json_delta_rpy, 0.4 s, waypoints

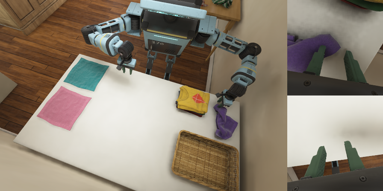R 427 -206 186, 0 -1 -100, -3 -100 1, 37. L 430 505 44, 1 -1 -100, -100 1 -1, 37. Base. Camera 988 -1 969, -46 -6 -88, -23 97 5

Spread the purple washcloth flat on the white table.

{"left": {"position": {"x": 2.2, "y": -0.1, "z": -24.3}}, "base": {"forward": 0.0, "left": -0.1, "turn_left": 0.0}}
